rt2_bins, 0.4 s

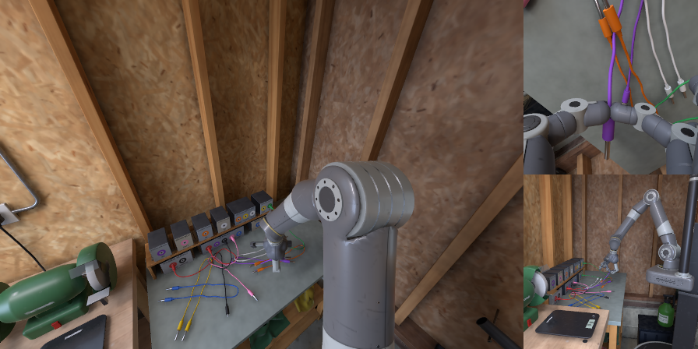R 523 26 122, 21 -10 -97, 96 -14 22, 0, tips 0 -12 158, 30 96 176, 0 9 160, -30 106 171. Base. Camera 30 147 846, 86 -9 -49, -11 -99 0

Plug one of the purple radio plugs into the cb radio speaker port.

0 127 129 128 128 128 130 255 128 128 128 128 127 128 128 128 128 128 126 129 128 128 128
